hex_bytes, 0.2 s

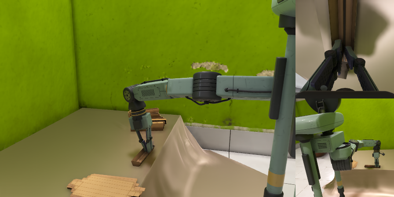R -6 488 1087, 22 97 -8, -91 24 33, 11. Camera 729, 0 24 97, 100 1 0

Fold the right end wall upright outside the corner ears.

7FF7E87A87D48087FFF5E
